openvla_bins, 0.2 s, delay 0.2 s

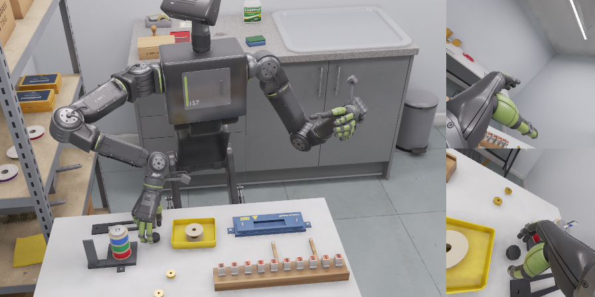R -219 262 1599, 2 81 59, -34 56 -76, 62, tips 15 8 125, 24 85 125, 6 85 125, -10 41 65, -22 39 59. L 296 -80 1478, -90 19 -39, -42 -25 87, 96, tips 15 12 123, 21 -106 124, 4 -106 125, -13 -107 122, -28 -104 102. Base. Camera 2023, -3 -82 -58

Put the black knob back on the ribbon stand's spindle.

128 131 130 128 128 128 136 128 131 128 128 125 128 128 126 128 128 128 128 128 128 128 128 128 128 128 128 128 255 128 128 128 128 128 128 128 128 128 128 128 128 128 128 128 128 128 128
